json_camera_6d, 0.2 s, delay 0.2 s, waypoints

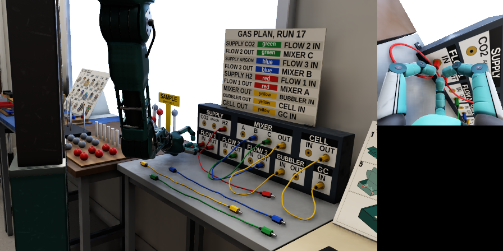R 28 69 1491, 77 -1 64, 58 -42 -70, 15, tips 0 -18 133, 12 7 132, -14 8 132. Base. Camera 456, 3 -97 -22
{"arm": {"position": [0.028, 0.069, 1.491], "rotation": [-0.279, -0.906, 0.319, 0.579, -0.424, -0.697], "gripper": 0.015, "thumb": [0.000, -0.018, 0.133], "index": [0.012, 0.007, 0.132], "middle": [-0.014, 0.008, 0.132]}, "base": [0.000, 0.000, 0.000]}

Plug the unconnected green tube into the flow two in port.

{"arm": {"position": [0.014, 0.061, 1.477], "rotation": [-0.281, -0.906, 0.318, 0.576, -0.424, -0.699], "gripper": 0.030, "thumb": [0.000, -0.023, 0.136], "index": [0.020, 0.012, 0.136], "middle": [-0.021, 0.011, 0.136]}, "base": [0.000, 0.000, 0.000]}
